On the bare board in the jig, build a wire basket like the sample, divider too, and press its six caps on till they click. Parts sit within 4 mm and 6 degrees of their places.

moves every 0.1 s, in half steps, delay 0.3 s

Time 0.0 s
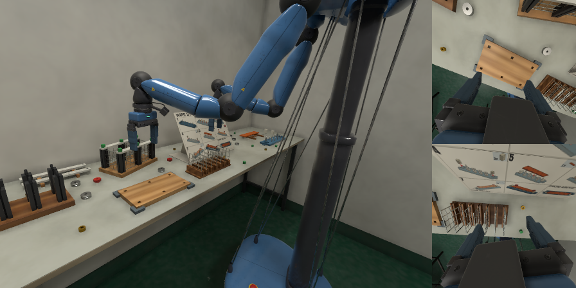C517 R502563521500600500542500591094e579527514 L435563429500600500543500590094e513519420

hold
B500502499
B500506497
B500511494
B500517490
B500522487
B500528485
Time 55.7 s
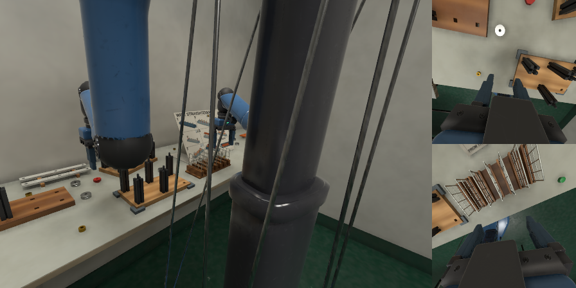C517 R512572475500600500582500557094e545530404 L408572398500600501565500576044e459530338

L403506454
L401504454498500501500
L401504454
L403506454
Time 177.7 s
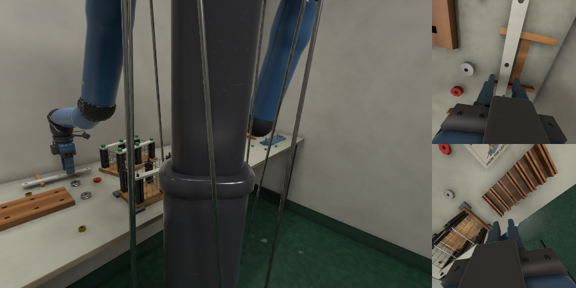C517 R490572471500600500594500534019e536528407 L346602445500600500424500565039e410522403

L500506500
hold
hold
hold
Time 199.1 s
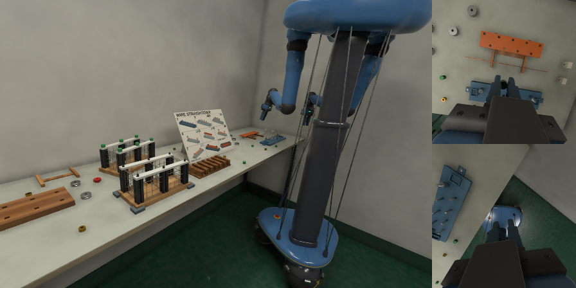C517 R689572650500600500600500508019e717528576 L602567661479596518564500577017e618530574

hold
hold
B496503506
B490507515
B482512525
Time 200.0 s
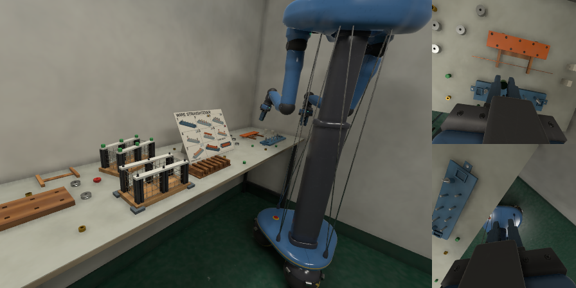C517 R682572648499600500599501512019e712528575 L596567655478596516561501579017e613530567

B459526559
B458526561
B458526560
B459525559
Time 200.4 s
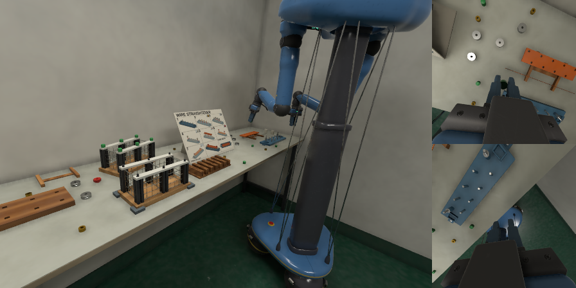C517 R653572635500600500596500527019e695528568 L567568628476596513548500588017e599530545

B462524554
B467521548
B473518540
B479514532
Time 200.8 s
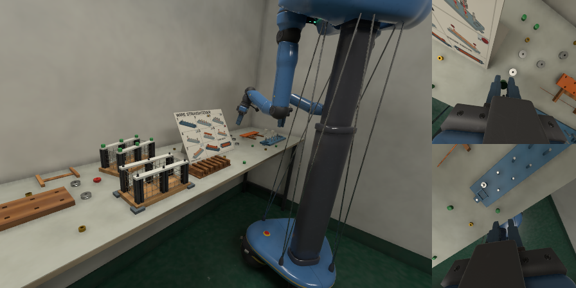C517 R627572617500600500591500542019e677528556 L543567596475596509533500594017e587530516

B485509522
B493505511
hold
hold
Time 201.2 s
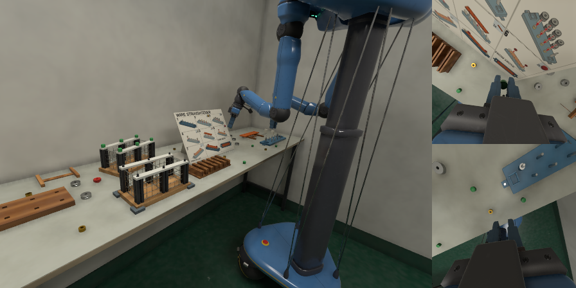C517 R605571596500600501583500555019e666528546 L525567563474596506519499598017e581530495

hold
hold
hold
hold
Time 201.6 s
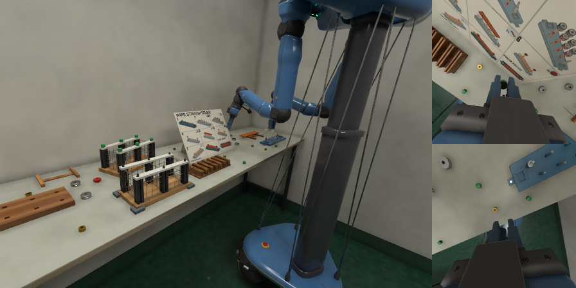C517 R603572594500600501582500557019e664528544 L524567559473596505517500599017e581530491

hold
hold
L498500499
L492498492
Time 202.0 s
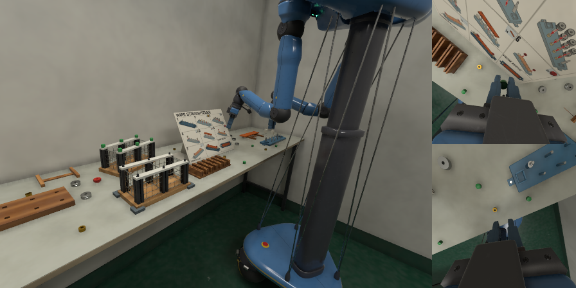C517 R603572594500600500582500557019e664528544 L524567560473596505517500599017e581530491

L482498478
L470500465
L456500450
L444498436
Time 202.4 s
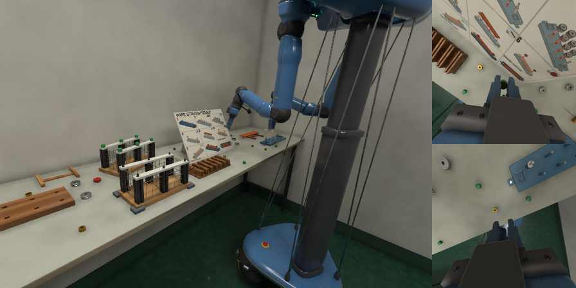C517 R603572595500600500582500557019e664528544 L523567559473596505517500599017e581530491

L439498427
L438500421
L440500415
L443500412
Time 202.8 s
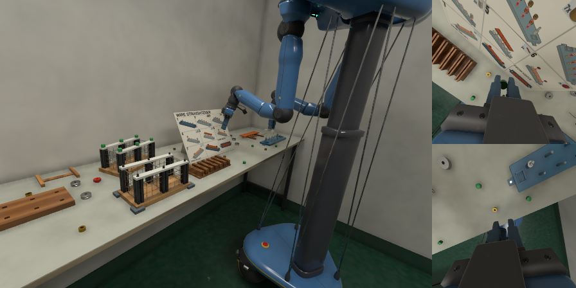C517 R603572594500600500582500557019e664528544 L513567548474596505517499598017e584530490

L447498409
L450498406499502502500
L453500403
L455500402498500501500
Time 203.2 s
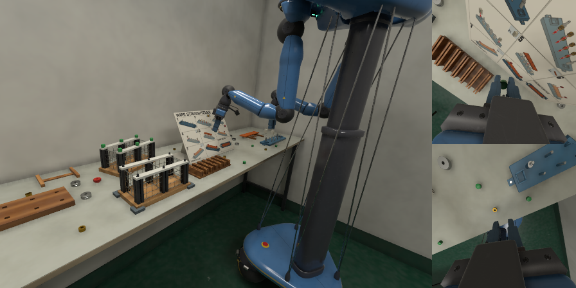C517 R603572594500600500582500557019e664528544 L502567533474596506517499598017e585530492

L456500404
L458500404
L458498404
L459498401
